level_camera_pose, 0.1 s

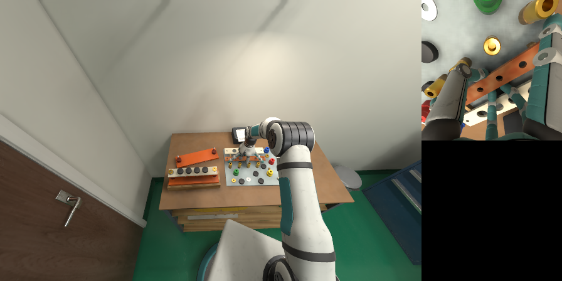R 231 860 574, 0 100 0, -2 0 100, 34, tips 0 -24 145, 111 -36 131, 15 21 146, -14 21 145, -111 -36 131. Base. Camera 1738, 0 76 65, 100 0 0
R558715393500600500498500600034t500500500i500500500m500500500r500500500l500500500 B500500500

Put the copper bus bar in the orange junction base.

R558715393500600500498500600018t500516491i493502506m492486493r508486493l507502506
